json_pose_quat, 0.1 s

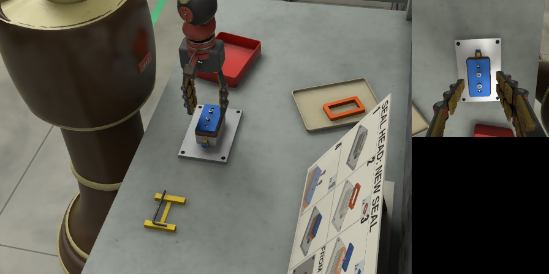R 415 -83 953, 0 -1 -100, -99 -17 0, 62. Camera 929 -1018 1945, -34 61 -72, 91 42 -8
{"arm": {"position": [0.415, -0.083, 0.953], "rotation": [0.004, 0.766, -0.643, 0.005], "gripper": 0.062}}

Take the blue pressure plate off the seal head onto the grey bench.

{"arm": {"position": [0.415, -0.082, 0.952], "rotation": [0.000, 0.765, -0.644, 0.001]}}
